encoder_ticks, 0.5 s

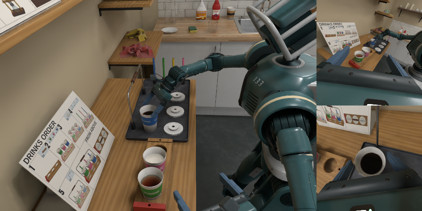R joints 60 42 -64 107 -130 61 28, 554 -96 124, 58 39 -72, 56 -83 0, 100. L joints -20 52 72 97 135 -101 131, 279 477 329, 55 -82 -16, -83 -56 0, 110. Torso joints 446. Base. Camera 274 867 827, 20 -80 -57, -98 -20 -5
2725,2520,1320,3270,574,2737,2365,100,1822,2638,2866,3154,3585,902,3541,110,446,0,0,2048

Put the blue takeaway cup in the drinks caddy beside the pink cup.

2704,2514,1312,3257,547,2714,2369,100,1822,2638,2866,3154,3585,902,3541,110,446,0,0,2048
